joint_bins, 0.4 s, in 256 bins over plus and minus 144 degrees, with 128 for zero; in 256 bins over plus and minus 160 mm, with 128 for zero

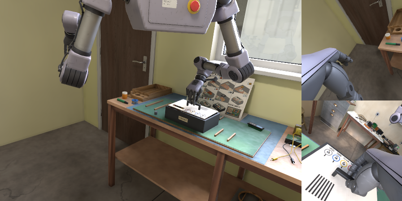R joints -11 30 104 66 -104 -106, 268 -336 131, 0 1 -100, -48 88 1, 6, tips 16 35 123, 21 57 125, 5 56 124, -12 43 55, -28 40 51. L joints 3 19 133 15 -97 13, 440 320 353, 0 0 -100, -100 0 0, 96, tips 15 12 123, 26 -105 124, 5 -106 125, -16 -106 122, -40 -102 103. Torso joints 656. Base. Camera -756 329 536, 89 -33 -32, -33 -94 7

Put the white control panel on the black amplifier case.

128 128 128 127 128 127 0 128 128 128 128 128 128 128 128 128 128 128 128 128 128 128 128 128 128 128 128 128 255 128 128 128 128 128 128 128 128 128 128 128 128 128 128 128 128 128 128 128
